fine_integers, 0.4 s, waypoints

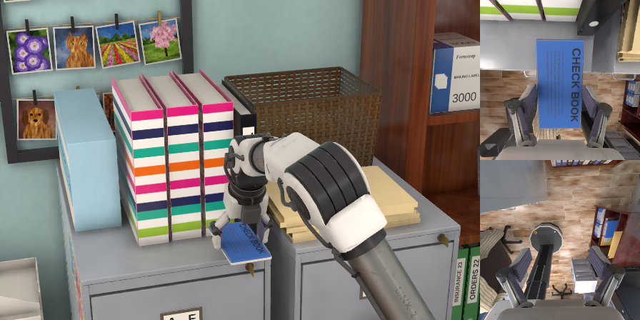R 562 -246 -27, 0 0 -100, 0 -100 0, 96. L 585 431 58, 35 0 -93, -1 -100 -1, 79. Camera -738 809 761, 90 -26 -36, -28 -96 -1
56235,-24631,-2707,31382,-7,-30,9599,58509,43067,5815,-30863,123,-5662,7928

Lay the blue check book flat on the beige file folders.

56375,-24786,-2768,31406,1,-19,9600,59043,33461,9636,-30896,262,-5690,7353
